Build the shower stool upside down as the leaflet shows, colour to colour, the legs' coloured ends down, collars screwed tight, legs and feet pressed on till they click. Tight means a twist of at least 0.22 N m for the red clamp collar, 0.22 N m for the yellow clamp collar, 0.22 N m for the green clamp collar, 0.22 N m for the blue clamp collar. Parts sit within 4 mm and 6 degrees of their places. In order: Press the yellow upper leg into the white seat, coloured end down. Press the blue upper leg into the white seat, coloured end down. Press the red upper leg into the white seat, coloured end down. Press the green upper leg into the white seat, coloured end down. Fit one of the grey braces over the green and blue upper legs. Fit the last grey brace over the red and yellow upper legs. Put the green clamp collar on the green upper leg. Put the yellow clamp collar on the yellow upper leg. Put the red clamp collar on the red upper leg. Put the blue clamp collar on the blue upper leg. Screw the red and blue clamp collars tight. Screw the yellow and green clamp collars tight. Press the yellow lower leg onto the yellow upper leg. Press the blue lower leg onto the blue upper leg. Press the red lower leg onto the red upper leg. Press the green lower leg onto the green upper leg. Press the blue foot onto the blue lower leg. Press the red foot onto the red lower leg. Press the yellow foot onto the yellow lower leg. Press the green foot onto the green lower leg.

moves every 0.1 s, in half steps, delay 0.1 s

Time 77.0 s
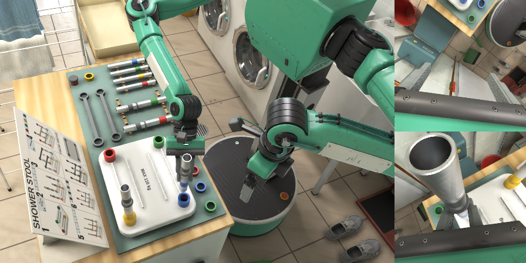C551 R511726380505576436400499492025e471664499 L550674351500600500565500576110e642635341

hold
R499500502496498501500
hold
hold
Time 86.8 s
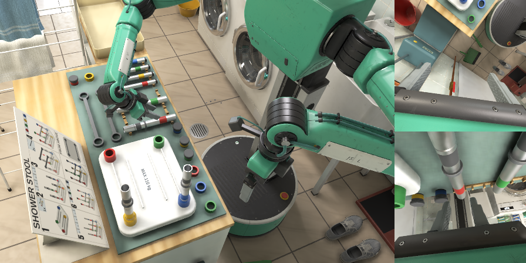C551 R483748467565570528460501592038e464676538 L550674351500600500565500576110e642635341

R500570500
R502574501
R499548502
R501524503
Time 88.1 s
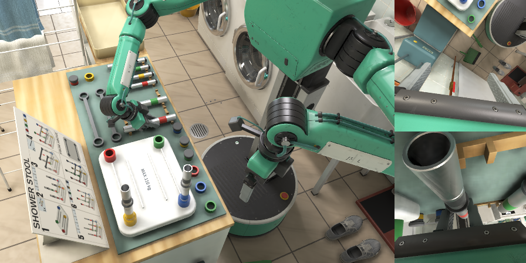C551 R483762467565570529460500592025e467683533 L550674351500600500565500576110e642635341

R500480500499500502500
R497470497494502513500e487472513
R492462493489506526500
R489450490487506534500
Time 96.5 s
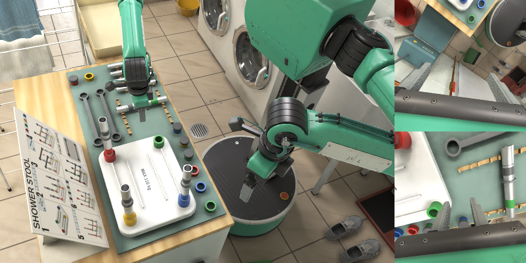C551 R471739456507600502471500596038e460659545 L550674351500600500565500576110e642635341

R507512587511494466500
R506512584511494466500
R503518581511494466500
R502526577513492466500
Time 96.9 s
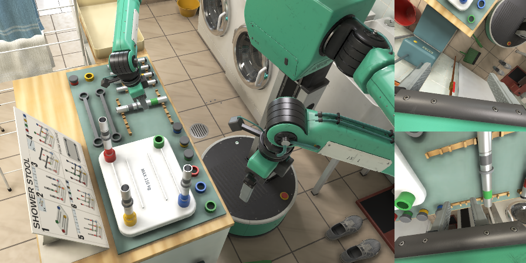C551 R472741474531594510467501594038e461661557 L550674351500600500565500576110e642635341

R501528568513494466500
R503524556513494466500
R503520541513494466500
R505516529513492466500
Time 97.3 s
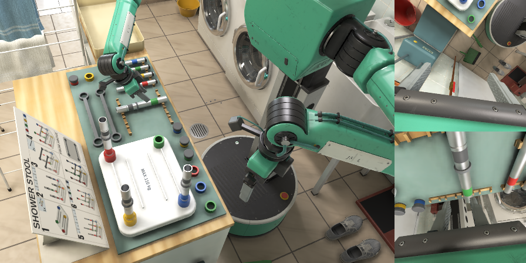C551 R472746487553583520463501593038e462666561 L550674351500600500565500576110e642635341

R505510516511494474500
hold
R503500503
hold
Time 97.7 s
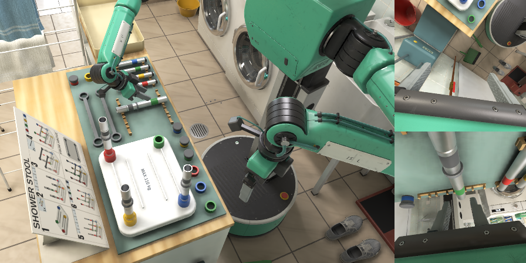C551 R473749491566570528460502591038e463670557 L550674351500600500565500576110e642635341

hold
hold
R500536500502500501500e501514477
R501568498e505528466
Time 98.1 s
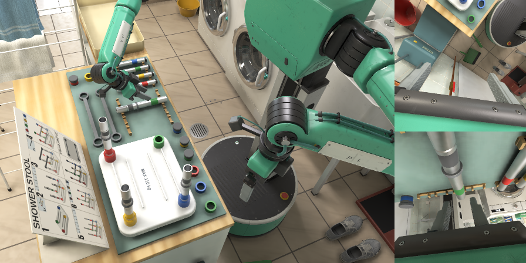C551 R473749491565571528460501591038e463670557 L550674351500600500565500576110e642635341

R500570500
R500546500
R502524501
hold
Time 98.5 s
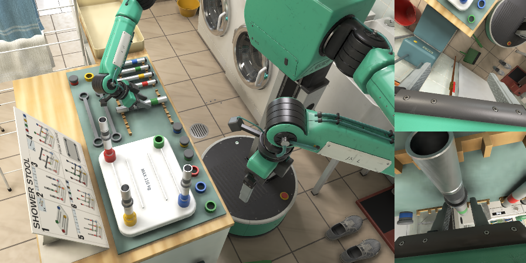C551 R473761491565570528460501591038e464676552 L550674351500600500565500576110e642635341

hold
R501498503
R501498503500500500462
hold
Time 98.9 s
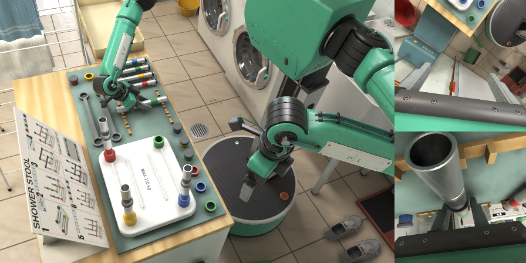C551 R473762491565570528460501591038e464676551 L550674351500600500565500576110e642635341

hold
hold
hold
R502490501
R501482496499502502500
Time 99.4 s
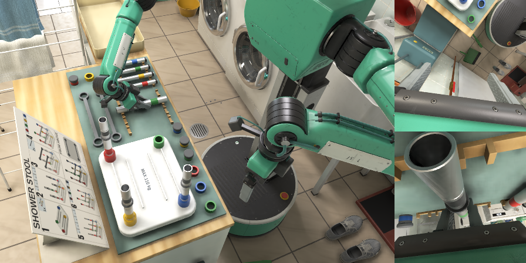C551 R473762491565570528460501591025e464676551 L550674351500600500565500576110e642635341

R501472490494504513500
R503468484489504526500
R504460476487506534500
R508454469487506534500
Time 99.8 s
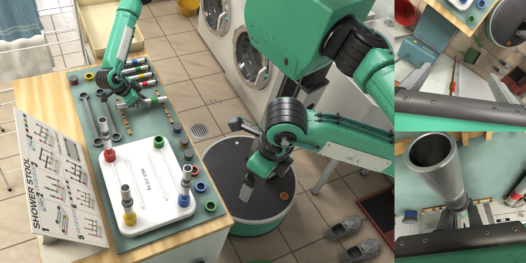C551 R473757488557579523462500592025e463672555 L550674351500600500565500576110e642635341

R508454463487506534500
R510456457487506534500
R511460453487506534500
R514460452489506534500
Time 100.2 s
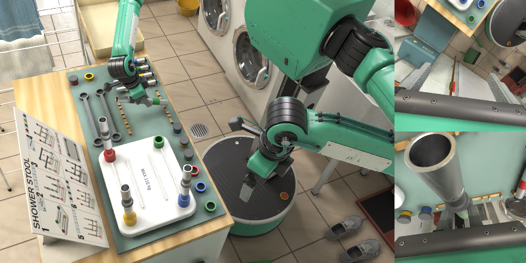C551 R475748480536592513466500594025e462665560 L550674351500600500565500576110e642635341

R514462452489506534500
R515464450489506534500e491474470
R513464449489506534500
R513464449489506534500
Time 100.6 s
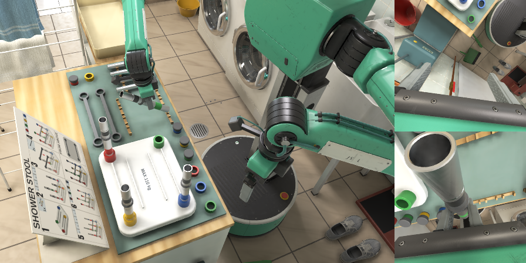C551 R478741470512599504470499595025e460660557 L550674351500600500565500576110e642635341

R515466450491506535500
R515466450491506535500
R515466448491506535500
R515466448491506535500
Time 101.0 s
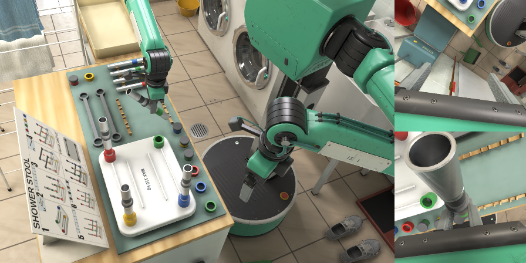C551 R480734459487599497474499597025e459656547 L550674351500600500565500576110e642635341

R515468448492506535500
R515472448492506535500
R515478450492506535500
R514486452492506535500
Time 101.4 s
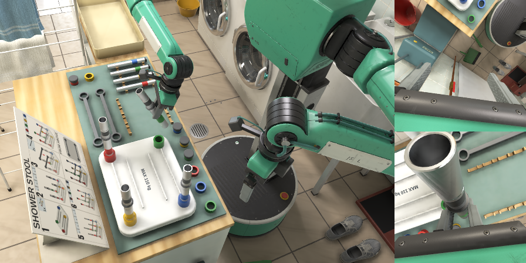C551 R483728447462592493479499598025e460654532 L550674351500600500565500576110e642635341

R511492460492506535500
R508496469494506536500
R505500478494506536500
R502502488495506534500
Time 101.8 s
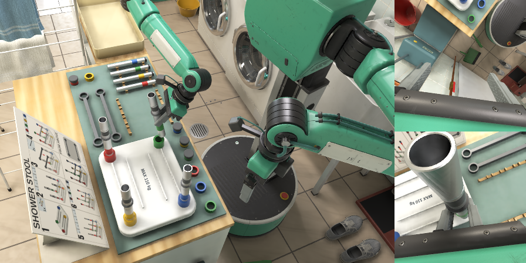C551 R485727439439579491483499599025e463655516 L550674351500600500565500576110e642635341

R499500496497504522500
hold
hold
hold
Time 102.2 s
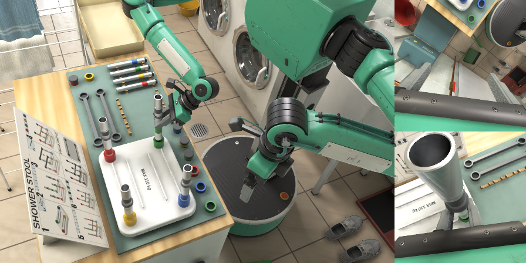C551 R485727437429570491486499599025e466656508 L550674351500600500565500576110e642635341

hold
R503508503
R505516504
R504518506
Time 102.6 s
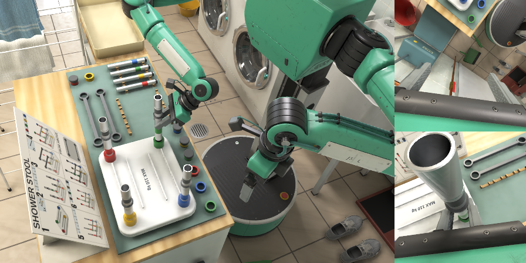C551 R485729438430570491486499599025e466657508 L550674351500600500565500576110e642635341

R503514505
R501508504
hold
hold
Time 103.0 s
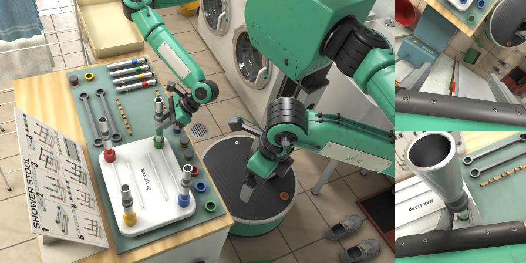C551 R485731438430570491486499599025e466659508 L550674351500600500565500576110e642635341

R501498503
R501500503
R501512503
R501524503
R501528503
R501526503
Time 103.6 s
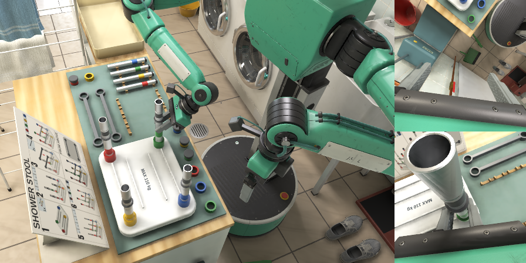C551 R485734438430570491486499599025e467660507 L550674351500600500565500576110e642635341

R501526503
R501526503
R501528504500498500500
R499532504
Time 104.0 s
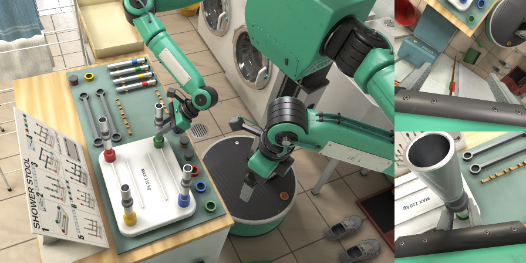C551 R485738438429570491486499599025e468663506 L551674351500600500565500576110e642635341

R501532503
R501528503
R501512503
R501496503
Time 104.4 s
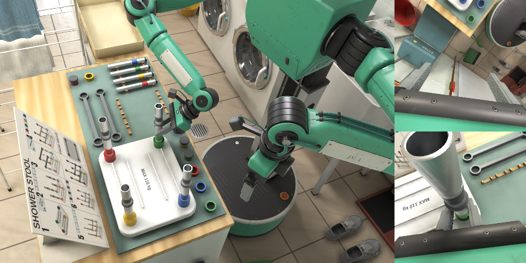C551 R485738438427568491486499599025e468663506 L551674352500600500565500576110e642635341

R501492503
hold
hold
hold
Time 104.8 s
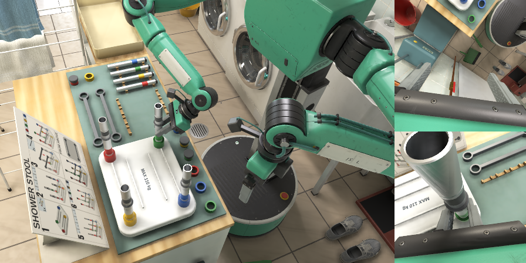C551 R485738438429569491486498599025e468663506 L550674351500600500565500576110e642635341

R501498503500500500500
hold
hold
hold
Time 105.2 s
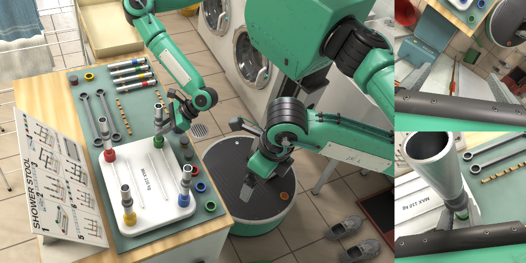C551 R485738438428569491486499599025e468663506 L550674351500600500565500576110e642635341

R501496503500500500511
hold
hold
R509490505501500496500
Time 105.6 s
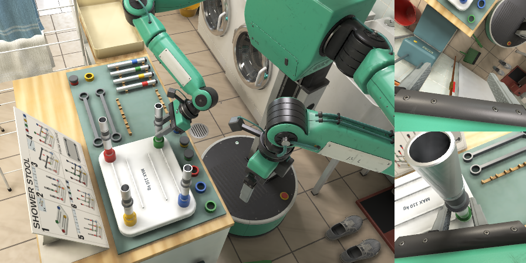C551 R485738438428569491486499599036e468662506 L550674351500600500565500576110e642635341

R521476507499500496500e499476491
R537462510501508492500e504462476
R550452515502520488500e506458470
R559436518501528484500e511436461
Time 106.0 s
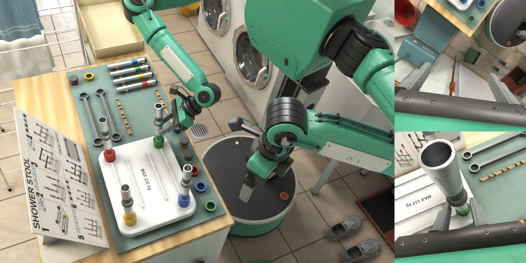C551 R489734439430571492487499599036e468658504 L550674351500600500565500576110e642635341

R566424522500530481500e514410458
R556420529500532481500e511398474 Le496502499
R538424538498532480500e505402497
R507436542497532482500e490428530
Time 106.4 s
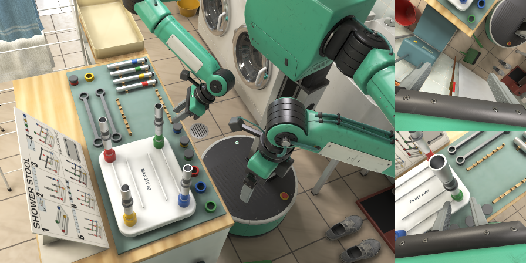C551 R501720443439579506508499600036e470642497 L550674351500600500565500576110e642635341

R478450546496530482500
R447472546496530482500
R422490544496532482500
R409510539493532483500
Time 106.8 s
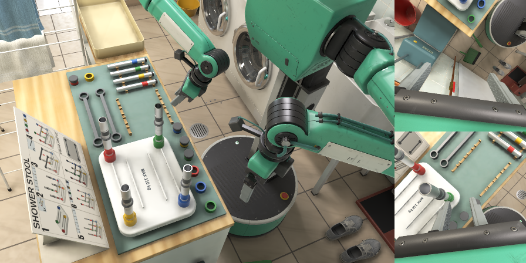C551 R498709451452587515529499596036e466632509 L550674351500600500565500576110e642635341

R404524535493530483500
R401534530491530484500
R403540527490530486500
R405544525490530486500e491548566
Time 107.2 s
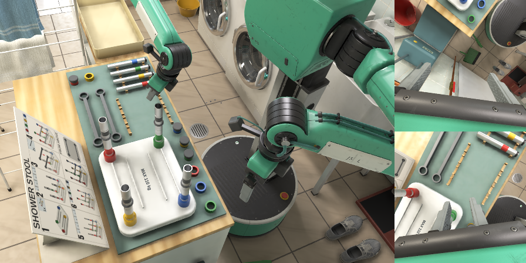C551 R478714458468593520550499587036e460636529 L550674351500600500565500576110e642635341

R406550523490530486500e493548559
R408556522487530487500
R411558519487530489500
R420568518485528489500
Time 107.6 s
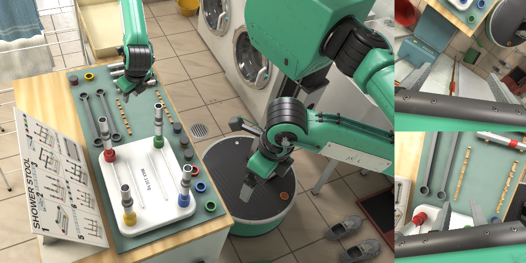C551 R459724462482597518567499574036e458645541 L550674351500600500565500576110e642635341

R430574513485530489500
R444574511484530491500
R458566507484530491500
R475552504484530492500
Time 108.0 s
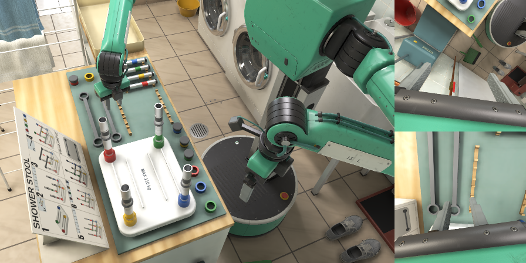C551 R444739464494599511582499558036e459654546 L550674351500600500565500576110e642635341

R487538500484528492500
R496522501489520496500
hold
hold
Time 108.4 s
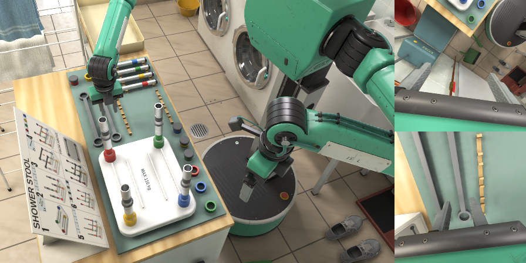C551 R439748464500600501591499541036e460661549 L550674351500600500565500576110e642635341

hold
R502498501
hold
R502498501
R502498501498500499500
hold
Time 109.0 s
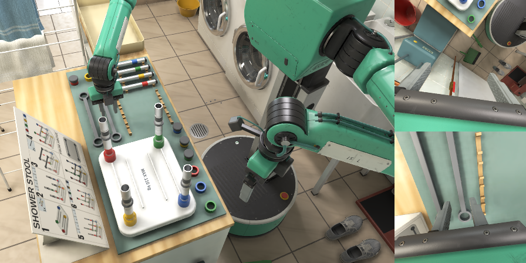C551 R440748464500600501591500541036e460661549 L550674351500600500565500576110e642635341

hold
R502542501
R501582503
R503586503
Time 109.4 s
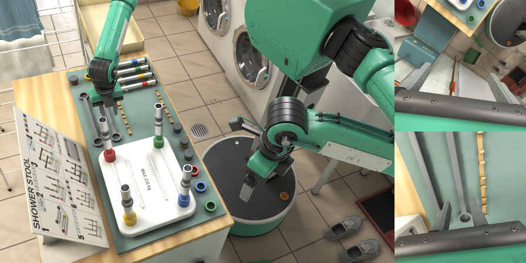C551 R440754464501600500591499541036e460662549 L550674351500600500565500576110e642635341

R501558503
R501528503
hold
hold
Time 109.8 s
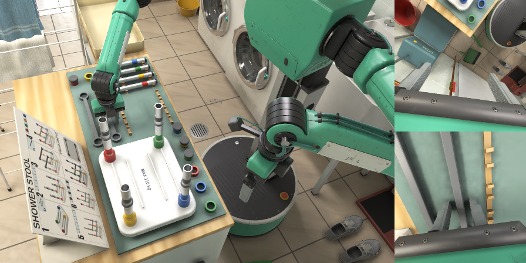C551 R440764464501600500591500540036e462669546 L550674351500600500565500576110e642635341

hold
R501498503502502501464
hold
R502498501500500500500
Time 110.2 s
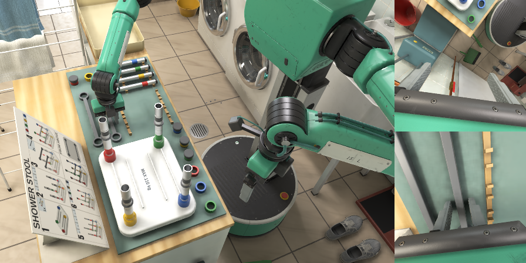C551 R440764464500600501592499540021e462669546 L550674351500600500565500576110e642635341

hold
R502496501
R502484501
R505466497e494480498
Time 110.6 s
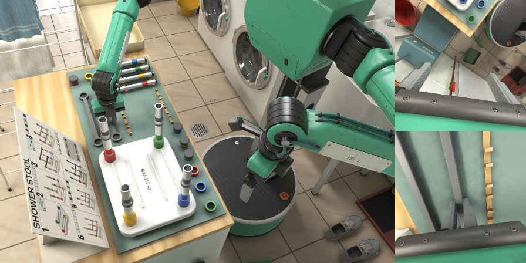C551 R440764464500600500592499540013e462669545 L550674351500600500565500576110e642635341

R511446491
R518432485
R525416475
R534406467
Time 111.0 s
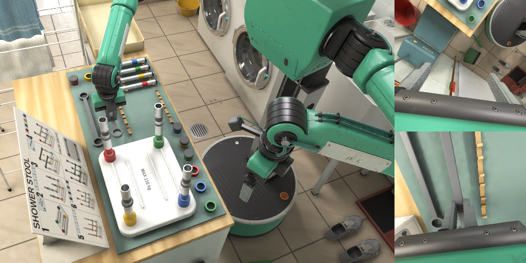C551 R442753461500600500592500540013e460664546 L550674351500600500565500576110e642635341

R544406458
R551410449
R556416445
R559420442
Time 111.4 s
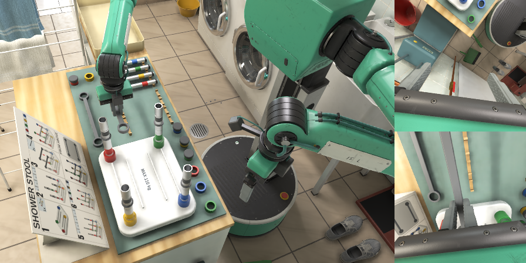C551 R451734452500600500592500540013e459656543 L550674351500600500565500576110e642635341

R563424439e501464441
R563426437
R564430435
R566434434
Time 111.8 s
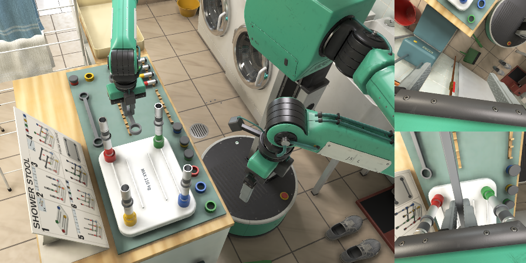C551 R464718439500600501592500540013e459648532 L550674351500600500565500576110e642635341

R567436432
R567438432
R570442430500502500500
R572446429
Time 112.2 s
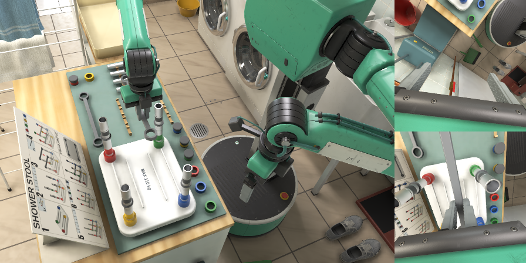C551 R478706424500600501592500540013e462643518 L550674351500600500565500576110e642635341

R573452427
R573460427
R569478432
R565498439
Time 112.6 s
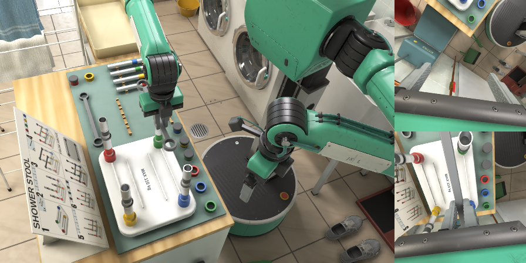C551 R493697409499600501592500539013e468638501 L550674351500600500565500576110e642635341

R552514450
R540520461
R527524475
R517526487
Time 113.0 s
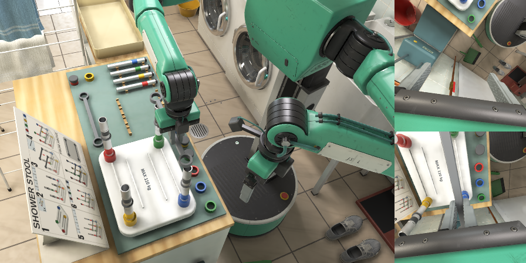C551 R503700398499600501592500539013e475640488 L550674351500600500565500576110e642635341

R508516496
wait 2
R501498504
hold
R499498504
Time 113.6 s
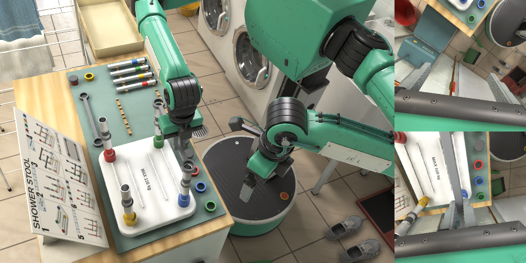C551 R504703397499600501592500539013e477642486 L550674351500600500565500576110e642635341

R498498506
hold
hold
hold
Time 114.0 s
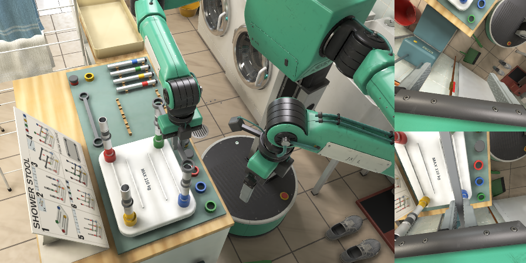C551 R504703397499600501592500539013e477642486 L550674351500600500565500576110e642635341

R502500507
R501502509498500499500
R499504508
R501504504
R501506503
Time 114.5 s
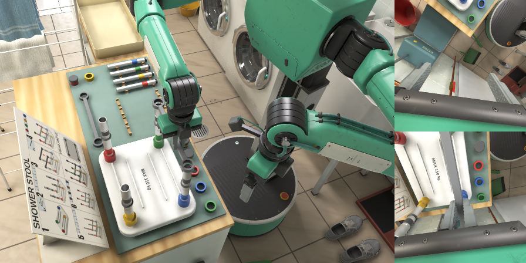C551 R504704398500600500592500539013e476642487 L550674351500600500565500576110e642635341

R501510503
hold
hold
hold
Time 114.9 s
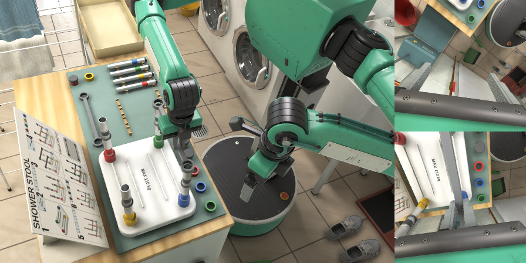C551 R504705398499600501592500539013e476643486 L550674351500600500565500576110e642635341

R501506503498498499500
R499506502498496499500
hold
R499506502498496499500
R501506503498498499500
R503506503498502499500
R505506504498504499500
